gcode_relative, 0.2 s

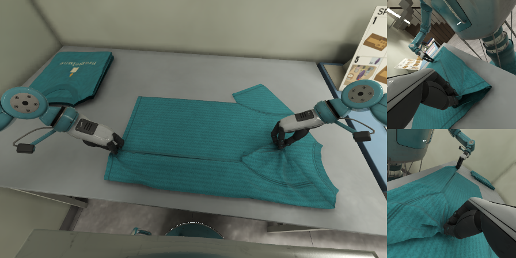R 427 -267 32, -18 2 -98, 17 99 -1, 0, tips 14 41 125, 21 47 124, 5 51 126. L 371 257 49, 6 -7 -100, 7 100 -7, 0, tips 13 -43 124, 22 -47 125, 3 -46 125. Base. Head 3 56. Camera 162 4 494, 56 3 -83, 5 -100 0

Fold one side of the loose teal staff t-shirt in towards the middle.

T2 G91 G1 X1.1 Y0.1 Z-4.9
